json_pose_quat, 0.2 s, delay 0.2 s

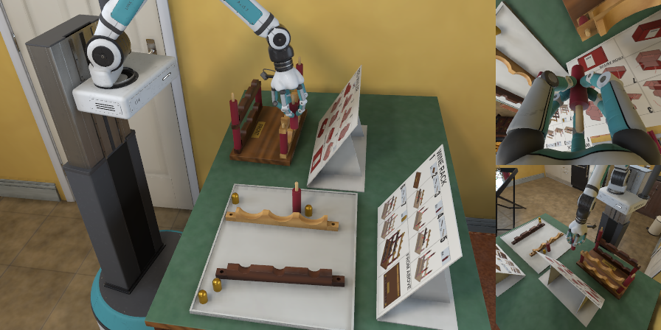R 614 170 246, 20 -5 -98, 95 27 18, 21, tips 0 -18 146, 18 -6 145, 11 15 146, -11 15 145, -17 -6 145. Base. Camera 1048 -1117 1043, -35 72 -60, 92 38 -7
{"arm": {"position": [0.614, 0.170, 0.246], "rotation": [0.096, 0.603, 0.791, 0.043], "gripper": 0.021, "thumb": [0.000, -0.018, 0.146], "index": [0.018, -0.006, 0.145], "middle": [0.011, 0.015, 0.146], "ring": [-0.011, 0.015, 0.145], "little": [-0.017, -0.006, 0.145]}, "base": [0.000, 0.000, 0.000]}

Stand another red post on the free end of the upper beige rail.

{"arm": {"position": [0.562, 0.211, 0.258], "rotation": [0.089, 0.598, 0.796, 0.040], "gripper": 0.019, "thumb": [0.000, 0.010, 0.125], "index": [-0.020, 0.005, 0.112], "middle": [-0.012, -0.018, 0.113], "ring": [0.012, -0.017, 0.113], "little": [0.020, 0.006, 0.113]}}
